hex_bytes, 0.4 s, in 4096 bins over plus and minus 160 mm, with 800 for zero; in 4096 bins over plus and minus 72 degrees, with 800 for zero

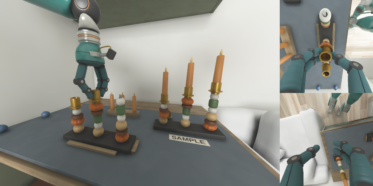R 254 -49 56, 1 100 0, -91 1 42, 34, tips 0 -26 146, 12 25 147, -12 25 147. L -149 59 301, 0 100 0, -33 0 -94, 19, tips 0 18 145, 12 -19 147, -12 -17 146. Base. Head 46 11. Camera 245, 0 19 98, 100 0 0

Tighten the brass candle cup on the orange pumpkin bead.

800800800800800800BB18008008008008008008008008007FB8028017FC8017FDCAD8009C18DD8006638A98006AF885800800800800800
